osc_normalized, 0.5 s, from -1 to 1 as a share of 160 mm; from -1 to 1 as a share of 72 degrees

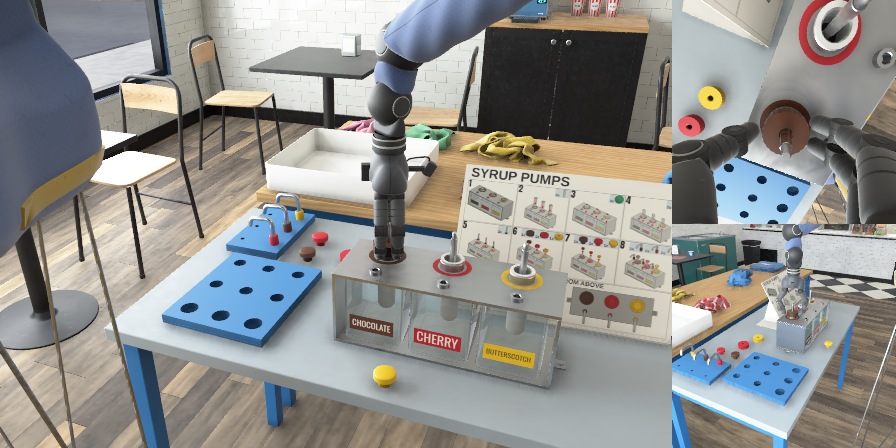R 545 -480 184, 0 0 -100, -98 -21 1, 59, tips 0 -41 176, 15 40 178, -15 40 178. Base. Camera -485 -648 727, 87 23 -44, 24 -97 -2

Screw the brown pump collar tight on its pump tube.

[-0.006, 0.012, 0.001, 0.008, 0.002, 0.706, 0.22, 0.000, 0.000, 0.000, 0.000, 0.000, 0.000, 0.000, 0.000, 0.000, 0.000, 0.000, 0.000]
